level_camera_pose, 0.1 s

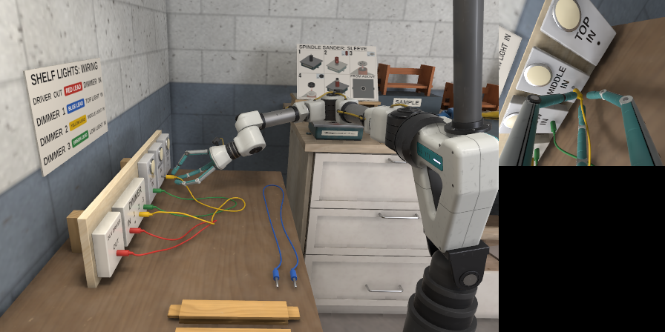R -236 480 1166, -88 47 -2, 47 88 1, 23, tips 0 -18 199, 15 9 200, -15 9 199. Base. Camera 529, 1 35 94, 100 -3 0
R441620541412547498547588501023t500500500i500500500m500500500 B500500500

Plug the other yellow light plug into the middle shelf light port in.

R441620541412547498547588501018t500504500i496497500m504497500
